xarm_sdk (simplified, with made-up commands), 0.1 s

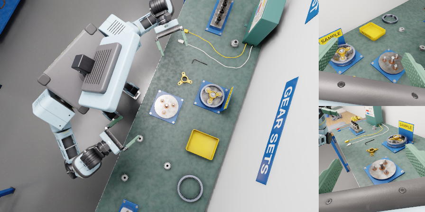R 412 -85 1151, 16 97 -17, 99 -16 3, 110. L 345 340 1182, 82 -47 -32, -54 -82 -20, 110. Base. Camera 572 -41 2103, -12 13 -98, 78 63 -1
right.set_servo_cartesian([412.0, -85.3, 1151.4, 170.4, -80.1, 90.3])
right.set_gripper_position(850)
left.set_servo_cartesian([345.3, 339.5, 1182.1, -148.1, -67.7, -63.4])
left.set_gripper_position(850)
base.move(0.0, 0.0, 0.0)

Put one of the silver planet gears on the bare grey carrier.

right.set_servo_cartesian([411.1, -85.3, 1151.7, 170.1, -80.1, 90.7])
left.set_servo_cartesian([344.5, 339.4, 1182.3, -148.0, -67.7, -63.6])
base.move(-0.8, 30.7, 0.0)
